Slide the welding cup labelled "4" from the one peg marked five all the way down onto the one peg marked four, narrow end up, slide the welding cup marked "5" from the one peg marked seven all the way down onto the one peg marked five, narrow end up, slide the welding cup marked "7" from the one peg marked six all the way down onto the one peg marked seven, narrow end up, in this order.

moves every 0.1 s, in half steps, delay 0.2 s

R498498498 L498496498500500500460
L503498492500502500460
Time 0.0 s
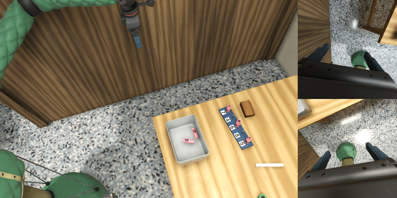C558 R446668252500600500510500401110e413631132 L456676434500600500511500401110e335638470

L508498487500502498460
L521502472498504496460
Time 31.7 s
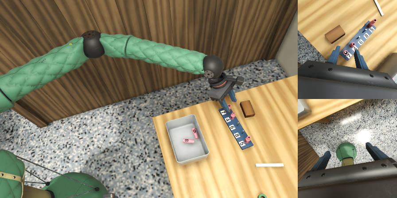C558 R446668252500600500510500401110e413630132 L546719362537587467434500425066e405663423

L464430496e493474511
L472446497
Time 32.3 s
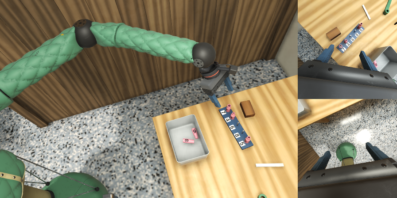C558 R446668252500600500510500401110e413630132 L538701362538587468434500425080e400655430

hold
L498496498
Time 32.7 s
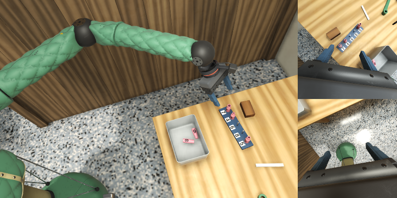C558 R446668252500600500510500401110e413630132 L537700362537587467434500425080e400655430

hold
hold
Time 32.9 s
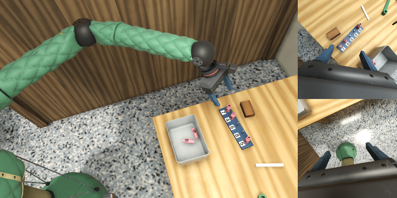C558 R446668252500600500510500401110e413630132 L537700362537587467434500425080e400655430

hold
hold
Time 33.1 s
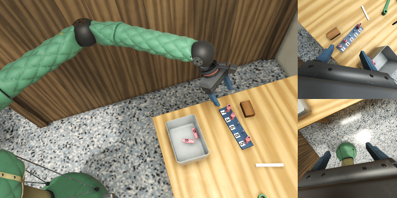C558 R446668252500600500510500401110e413630132 L537700362537587467434500425080e400655430

hold
hold
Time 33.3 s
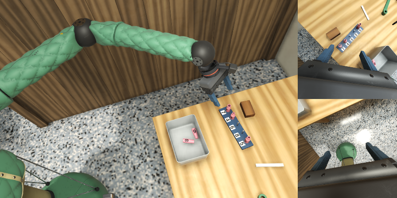C558 R446668252500600500510500401110e413630132 L537700362537587467434500425080e400655430

done
